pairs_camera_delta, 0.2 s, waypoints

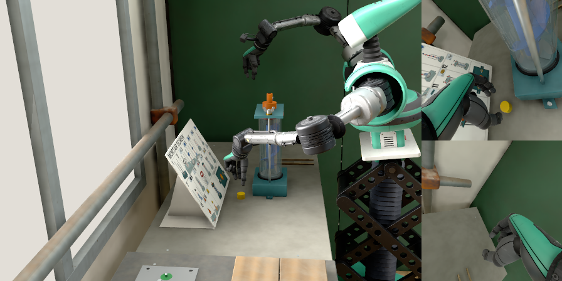R 167 -275 2028, 4 95 32, -48 -26 84, 16, tips 15 25 125, 15 69 125, 6 44 74, -10 40 66, -21 39 59. L 111 144 1803, 5 95 31, 27 29 -92, 44, tips 15 -17 125, 24 -76 125, 7 -76 125, -10 -40 66, -21 -39 59. Base. Camera 795, -5 -95 -32

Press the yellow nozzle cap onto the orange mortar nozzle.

R: position x=+0 y=+0 z=+0 grip=-1 thumb thumb_x=+0 thumb_y=+0 thumb_z=+0 index index_x=+0 index_y=+0 index_z=+0 middle middle_x=+0 middle_y=+0 middle_z=+0 ring ring_x=+0 ring_y=+0 ring_z=+0 little little_x=+0 little_y=+0 little_z=+0 | L: position x=+2 y=+22 z=+7 rotation rx=+0.1 ry=-0.1 rz=+0.3 grip=+1 thumb thumb_x=+0 thumb_y=+0 thumb_z=+0 index index_x=+0 index_y=+1 index_z=+0 ring ring_x=+0 ring_y=+0 ring_z=-1 little little_x=-1 little_y=+0 little_z=-1 | base forward=+0 left=+0 turn_left=+0.0
